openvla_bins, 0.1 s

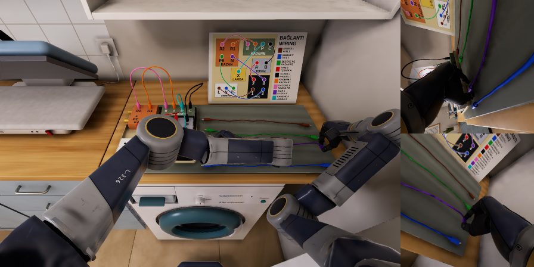R 423 43 617, 9 66 75, 0 -75 66, 1, tips 15 36 125, 16 58 126, 7 45 63, -10 42 56, -22 41 51. L 50 71 645, -73 50 46, 8 74 -67, 11, tips 15 -28 125, 15 -66 125, 6 -44 74, -10 -40 66, -21 -39 60. Base. Head 0 48. Camera 1452, 0 -67 -75

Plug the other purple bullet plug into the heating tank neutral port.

128 128 128 128 128 128 0 128 128 128 128 128 128 128 128 128 128 128 128 128 128 128 128 129 129 128 125 130 30 128 128 128 128 128 128 128 128 128 128 128 128 128 128 128 128 128 128 128 128
